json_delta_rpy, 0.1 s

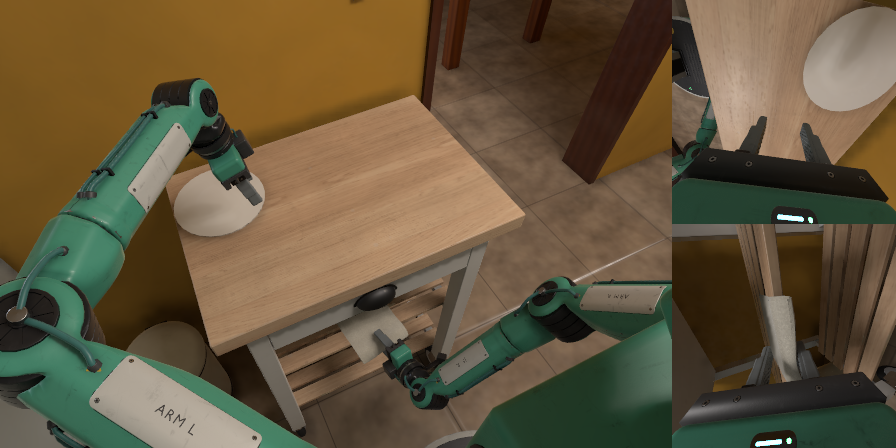R 535 46 464, 93 13 -34, -34 -6 -94, 35. L 684 246 1024, 0 -25 -97, 100 1 0, 50. Camera 92 293 1620, 58 -20 -79, -40 -91 -6

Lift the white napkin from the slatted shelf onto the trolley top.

{"right": {"position": {"x": -0.5, "y": -0.2, "z": 1.3}, "grip": 0.00}}
